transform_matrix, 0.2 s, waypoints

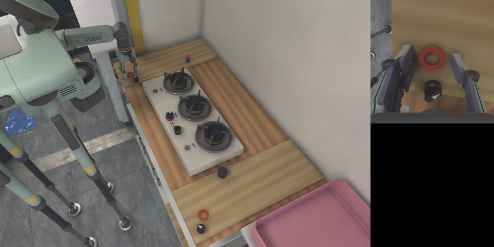R 510 257 829, 0 0 -100, 100 3 0, 55. Base. Camera 145 -810 1763, 34 51 -79, 82 -57 -1
matrix: -0.031 1.000 -0.005 0.510 1.000 0.031 0.002 0.257 0.002 -0.005 -1.000 0.829; gripper: 0.055
base: 0.000 0.000 0.000

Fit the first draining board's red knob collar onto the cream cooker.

gripper: 0.015
